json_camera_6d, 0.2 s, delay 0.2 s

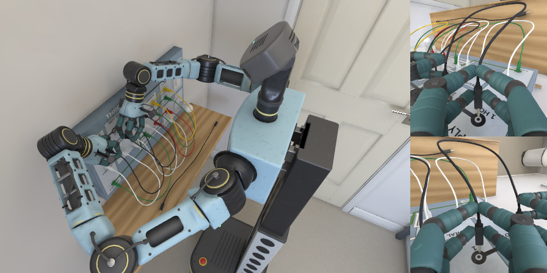R -264 -2 863, -23 89 39, -38 28 -88, 0, tips 19 -8 130, 19 6 131, -19 13 131, -19 -12 131. L -304 54 809, 23 17 96, -39 92 -7, 0, tips 19 2 132, 19 -8 132, -19 -12 130, -19 11 130. Base. Camera 1016, 5 -68 -74
{"right": {"position": [-0.264, -0.002, 0.863], "rotation": [0.896, 0.348, -0.275, -0.380, 0.282, -0.881], "gripper": 0.000, "thumb": [0.019, -0.008, 0.130], "index": [0.019, 0.006, 0.131], "middle": [-0.019, 0.013, 0.131], "ring": [-0.019, -0.012, 0.131]}, "left": {"position": [-0.304, 0.054, 0.809], "rotation": [0.892, 0.355, -0.279, -0.387, 0.919, -0.069], "gripper": 0.000, "thumb": [0.019, 0.002, 0.132], "index": [0.019, -0.008, 0.132], "middle": [-0.019, -0.012, 0.130], "ring": [-0.019, 0.011, 0.130]}, "base": [0.000, 0.000, 0.000]}

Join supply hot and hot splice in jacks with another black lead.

{"right": {"position": [-0.276, -0.005, 0.867], "rotation": [0.894, 0.341, -0.290, -0.390, 0.277, -0.878], "gripper": 0.000, "thumb": [0.019, -0.006, 0.129], "index": [0.019, 0.002, 0.129], "middle": [-0.019, 0.007, 0.129], "ring": [-0.019, -0.006, 0.129]}, "left": {"position": [-0.316, 0.051, 0.817], "rotation": [0.885, 0.367, -0.286, -0.401, 0.914, -0.068], "gripper": 0.000, "thumb": [0.019, -0.013, 0.123], "index": [0.019, 0.015, 0.119], "middle": [-0.019, 0.005, 0.122], "ring": [-0.019, -0.007, 0.122]}, "base": [0.000, 0.000, 0.000]}
